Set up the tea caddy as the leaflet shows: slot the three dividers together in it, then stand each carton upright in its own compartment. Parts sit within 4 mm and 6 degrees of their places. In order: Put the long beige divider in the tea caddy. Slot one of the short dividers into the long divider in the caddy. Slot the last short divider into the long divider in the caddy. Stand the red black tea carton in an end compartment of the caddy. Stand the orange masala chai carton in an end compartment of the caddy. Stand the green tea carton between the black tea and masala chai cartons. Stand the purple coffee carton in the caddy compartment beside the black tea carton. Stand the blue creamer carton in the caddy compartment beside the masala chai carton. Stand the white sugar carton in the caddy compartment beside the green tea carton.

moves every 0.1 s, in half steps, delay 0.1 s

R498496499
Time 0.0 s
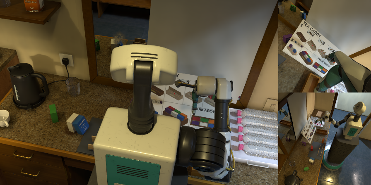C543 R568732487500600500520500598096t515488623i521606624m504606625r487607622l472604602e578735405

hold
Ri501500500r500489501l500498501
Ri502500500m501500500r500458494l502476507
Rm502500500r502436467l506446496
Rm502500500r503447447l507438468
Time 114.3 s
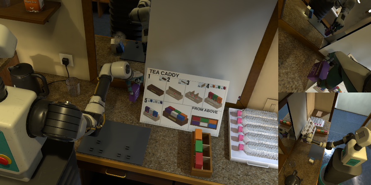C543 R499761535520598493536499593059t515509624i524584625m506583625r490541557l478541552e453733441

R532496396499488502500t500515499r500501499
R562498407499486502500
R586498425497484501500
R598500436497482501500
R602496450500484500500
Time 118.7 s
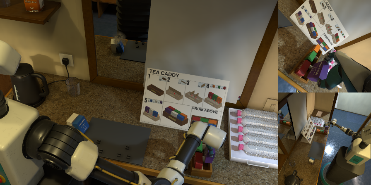C543 R584761447521598497514500599059t515509624i524584625m506583626r490542556l478542551e516715368

R500548504500498496500t500515499i501494500m499491498r499501500
R500560504
R499548502
R497526501
hold
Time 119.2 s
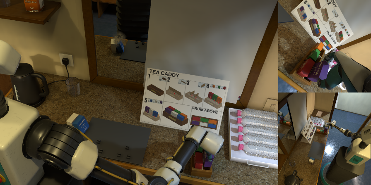C543 R584773448522597497513500599059t514509624i525584626m506583625r490543556l478542551e512720373

R498496499
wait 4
R498494499
hold
hold
hold
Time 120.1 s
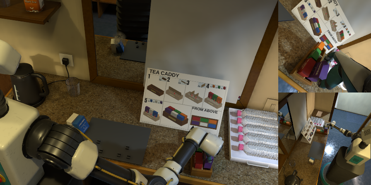C543 R585773448522597498513500599059t514509624i525583626m506583625r490543556l478542551e512720373

R497502498499500502500
R498510496
R498520496
R497524498
R496528500t500516499i499493500
R497532501
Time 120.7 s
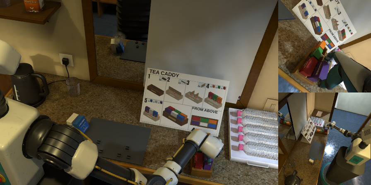C543 R585778447521598497513500599059t514509624i525584626m506583625r490543556l478542551e511721375

R497534501
R497530501
R497518498t501517498
hold
R497496498
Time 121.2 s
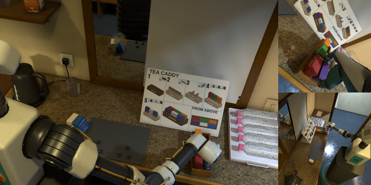C543 R585785448521598497513500599059t514509624i524583626m506583625r490543556l478542551e510722379

hold
hold
R497494501t500508500i500496500m500496500
R497492501t499500500i500499500m500499500
Rt500498500i500502500m500502500
R498490499t500496500i500505500m500504500
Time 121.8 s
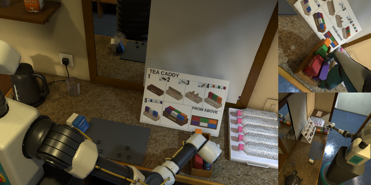C543 R585785448522598497513500599062t514507624i524584626m506584626r490543556l478542551e510722378

R497472498t501492500i500510500m500509500r500499502l500499501
R494450499500502500500m500508500r500499504l501497503
R482440504500506500500t501496500i500504500l500499504
R464446511500510500500i500501500r500499506l500499503
R433464524498520499500l500501504
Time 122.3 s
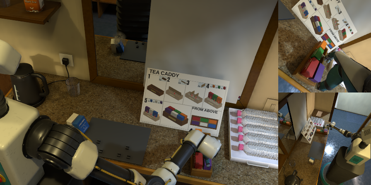C543 R582775449522598496517500599078t515500624i524593626m506593626r490541561l478540555e510722372

R407484534498528496500t500499500m500501500r500499505l501499504
R394498541496532495500l501499504
R394498541497532494500i500501500
R394496541497534494500r500500501
R395498539497534494500t500499500m500501499
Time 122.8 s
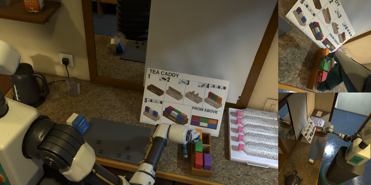C543 R557773458524596488542501591080t515499624i524594626m506594626r490540566l479539559e492736376

R397496540498532492500m500501499
R397498540498532492500i500501499m500501500
R400498538496530491500
R409498535496528491500
R427496527497522494500
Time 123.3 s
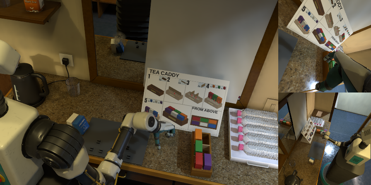C543 R532773467526594479566499576082t515498624i524595625m506595625r490540566l479539559e463744393

R447496520499516495500
R472498509
R489498503
hold
hold
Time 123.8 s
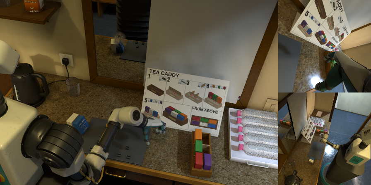C543 R525773470526594477571497571082t515498624i524595625m506595625r490540566l479539559e455744397

hold
hold
B499505504
B496514512
B493525521
B491534529
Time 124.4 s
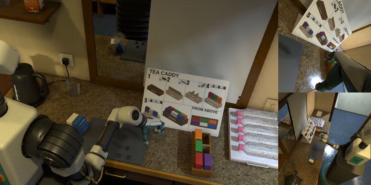C543 R520774473526594477569498572082t515498624i524595625m506595625r490540566l479539559e449744400

B489543536
B487549542
B486553546
B485554547
B485555547
